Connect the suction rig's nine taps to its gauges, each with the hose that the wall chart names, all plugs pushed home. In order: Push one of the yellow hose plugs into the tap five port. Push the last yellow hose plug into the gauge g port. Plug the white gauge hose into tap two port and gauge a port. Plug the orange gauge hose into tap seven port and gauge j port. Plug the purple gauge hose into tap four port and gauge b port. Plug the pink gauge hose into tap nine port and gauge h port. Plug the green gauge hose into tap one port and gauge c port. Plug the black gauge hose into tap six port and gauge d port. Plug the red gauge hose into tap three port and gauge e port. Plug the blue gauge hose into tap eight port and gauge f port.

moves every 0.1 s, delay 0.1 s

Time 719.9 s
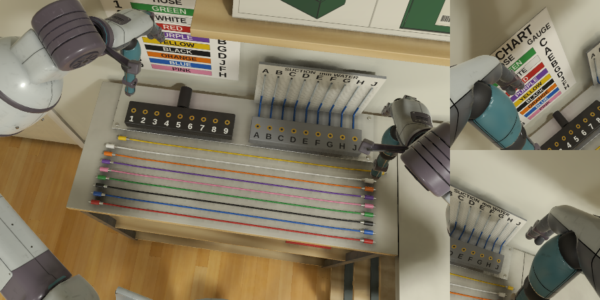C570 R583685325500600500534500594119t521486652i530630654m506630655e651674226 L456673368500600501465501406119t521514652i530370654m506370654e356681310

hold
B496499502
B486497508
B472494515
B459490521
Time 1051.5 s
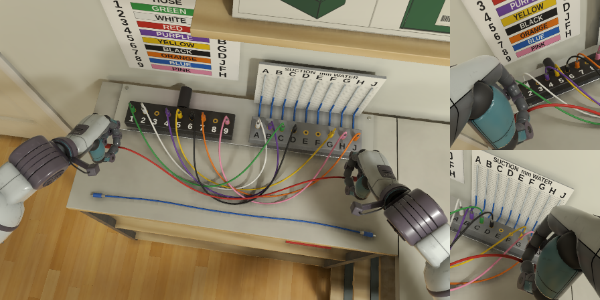C570 R573727323472596508516496599000t524549634i528566636m509556578e645688194 L432725344529596499487503401000t525451634i528434636m509444579e333692236

R479490545503499519500e487505529 L520489541498501482500e517505523
R480492544503499519500e487509527 L520492540498501481500e517507522
R482497541503500520500e487515526 L519498536498500480500e516512520
R483501538503500520500e488518523 L517501533498499480500e515515517
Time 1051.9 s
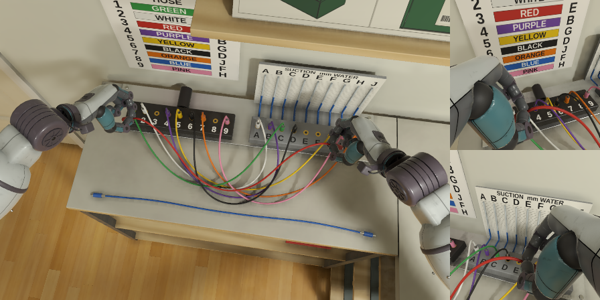C570 R563722342446584510516498599000t524549634i528566636m509556578e640691207 L442721360554584493486501401000t525451634i528434636m509444579e341695246

R485506533503500520500 L515505529498500481500
R487510528503500519500 L513509525498500481500
R489514523502500519500 L510514520498500481500
R492516519502500520500 L508516516498500481500
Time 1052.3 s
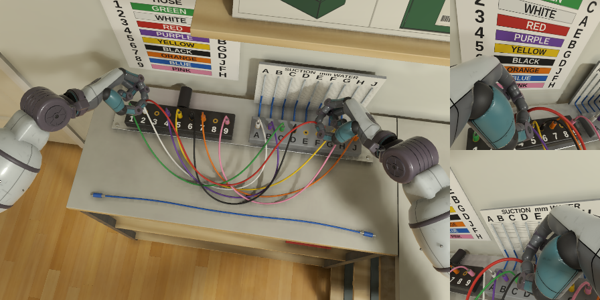C570 R557724354425565512515499599000t524549634i528566635m509556578e635701215 L449723371574566489485500401000t525451634i528434636m509444579e347704252

R494519514503500520500 L507518512497500480500
R496521509503500519500i504480486 L505520508497500481500
R498522505502500515500 L502522504498500486500
R500522503501500510500 L501522502499500491500e503521497
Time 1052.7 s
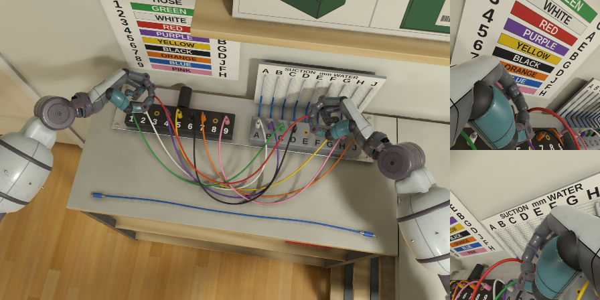C570 R554732359411543514515500599000t524549634i528566635m509556578e632718216 L452730375588545486485500401000t525451634i528434635m509444579e350718253

R499514500t504522486i504481487 L501514500500500495500
Rt503518489i503484490m500501499
Rt502514492i502488493m500501498 Lt503479486i504519487
Rt502512493i502490494m500500499 Lt502482489i503516490m500500499
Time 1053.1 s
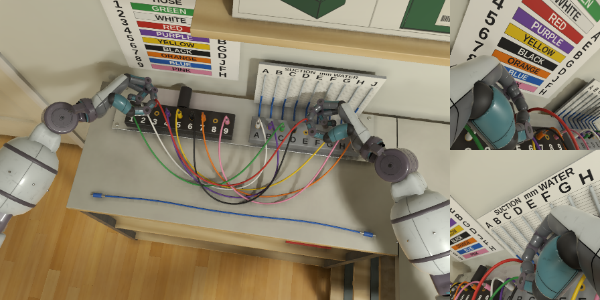C570 R554735359409540514515500599000t524549635i529566636m509557577e631722216 L452733375590541486485500401000t524451634i528434635m509444579e351721253

Lt501486492i502512493m500500498
Rm500499501 Lt501488493i502510494
Rm500500501 Lm501500500
Lm500500501
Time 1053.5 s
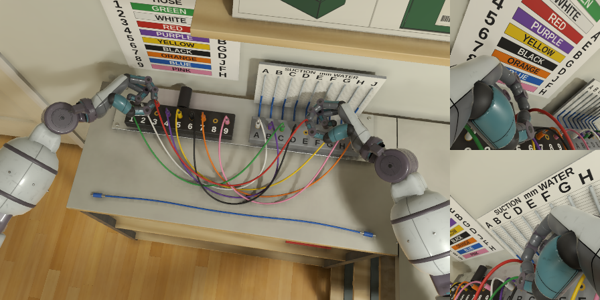C570 R554735359409540514515500599000t524549635i529566636m509556577e631722216 L452733375590541486485500401000t525451635i529434636m509444577e351721253

Rm500500501
hold
hold
hold
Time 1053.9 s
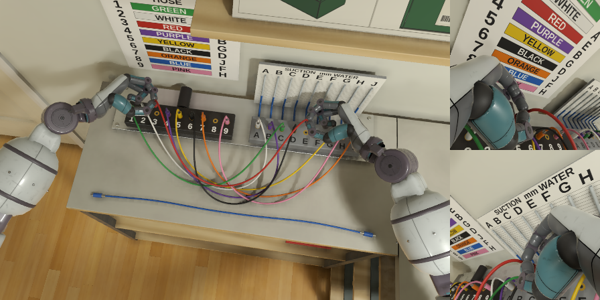C570 R554735359409540514515500599000t524549635i529566636m509556578e631722216 L452733375590541486485500401000t524451635i528434636m509444578e351721253

L498504501500500507500
L496508501501500515500
L495509501502500518500i502512493
L496511501502500518500t502485491i502514492
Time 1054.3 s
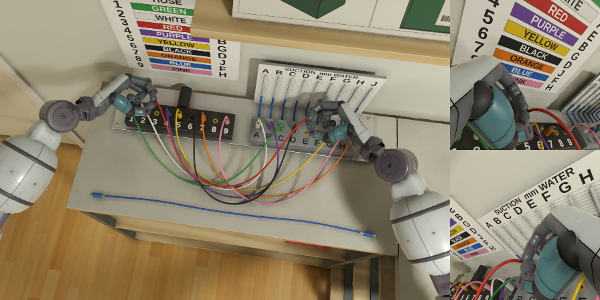C570 R554735359409540514515500599000t524549635i529566636m509556578e631722216 L450737375582556487485500401000t525451635i529434636m509444578e350715254

L497513501502500518500t502483490i502515491
L498514500502500518500t502481488i502517489e501480504
L499515500502500513500t503479486i503519487e502487504
L500515500501500507500t503477485i504521486e501496501
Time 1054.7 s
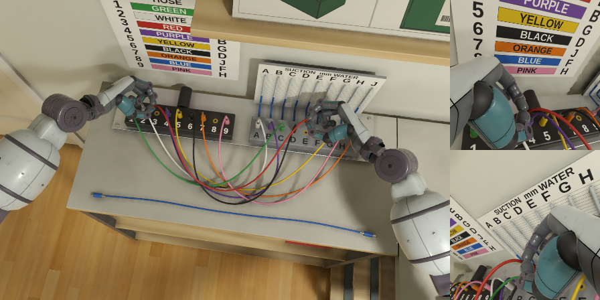C570 R554735359409540514515500599000t524549635i529566636m509556578e631722216 L449743376567574490485500401000t524451634i528434636m509444578e351708256

L504512500t503478486i504519487
L509507499500500501500t503482489i504516490
R500500501 L513504499t502484490i503514491
L513503498t503482489i504516490
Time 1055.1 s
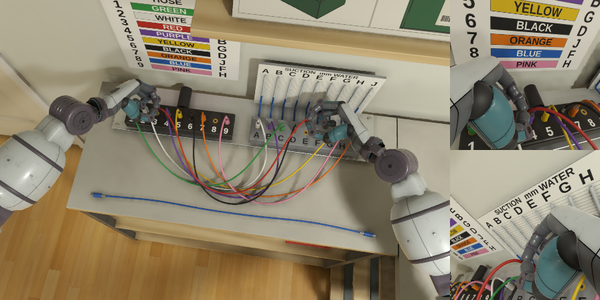C570 R554735359409540514515500599000t524549635i529566636m509556578e631722216 L452747375565576490485500401000t524451635i528434636m509444577e352708257

L508502499t502485491i503513492
L501502500t502488493i502510494
hold
L499501500
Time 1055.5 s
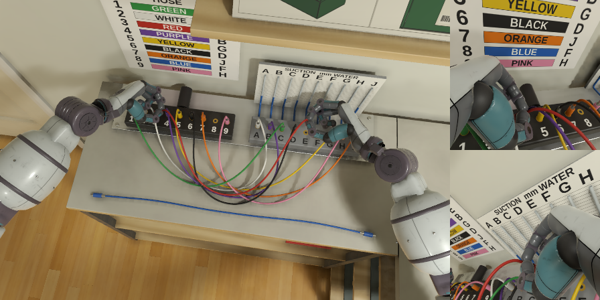C570 R554735359409540514515500599000t524549635i529566636m509556578e631722216 L454748375565576490485499401000t524451635i528434636m509444578e353709257

hold
hold
hold
L500501501499500493500
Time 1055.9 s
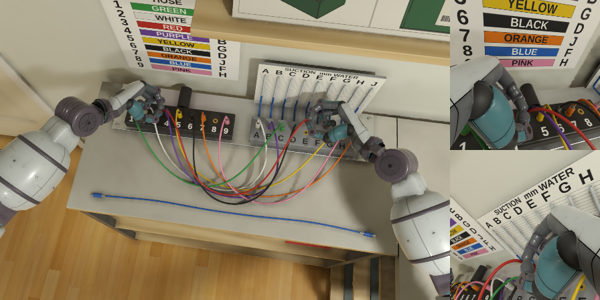C570 R554735359409540514515500599000t524549635i529566636m509556578e631722216 L454748375565576490485499401000t524451635i528434636m509444578e353709257

L501502503499500487500
L500503504498500485500t502487492i503512493
L500503504498500485500t502485491i503514492
L500502502499500490500t502483489i502516490
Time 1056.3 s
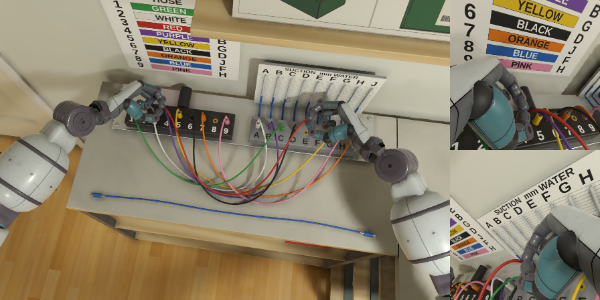C570 R554735359409540514515500599000t524549635i529566636m509556578e631722216 L454747376578561488485500401000t526451635i532434636m509444578e353717256

Lt501481488i499517489
Lt503479487i503519487
Lt504477485i504521485
hold
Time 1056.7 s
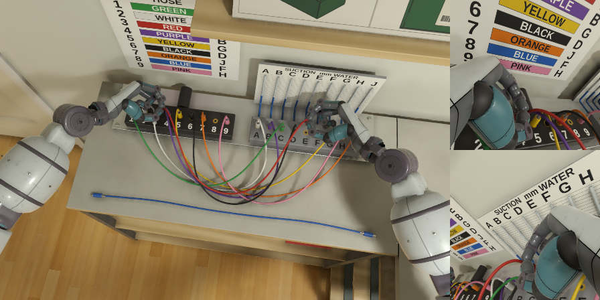C570 R554735359409540514515500599000t524549635i529566636m509556578e631722216 L454747376580559488485500401000t524451634i528434636m509444578e353718256

hold
L500501500500500500500
L500501499501500504500e499490502
L500500498501500509500
